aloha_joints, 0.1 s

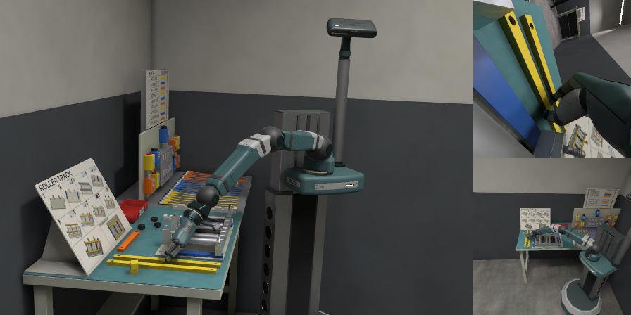R joints 63 73 50 7 -46, 412 -729 14, -23 -50 -83, 88 -47 4, 4, tips 14 33 124, 16 60 125, 6 44 65. Torso joints 645. Base. Camera 1828 -1075 628, -91 36 -19, 36 93 4
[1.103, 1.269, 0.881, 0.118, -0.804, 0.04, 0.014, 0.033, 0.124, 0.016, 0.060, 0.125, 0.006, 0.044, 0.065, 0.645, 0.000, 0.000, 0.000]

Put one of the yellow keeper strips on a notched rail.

[1.102, 1.265, 0.884, 0.122, -0.803, 0.00, 0.017, 0.050, 0.119, 0.019, 0.046, 0.120, 0.006, 0.044, 0.064, 0.645, 0.000, 0.000, 0.000]
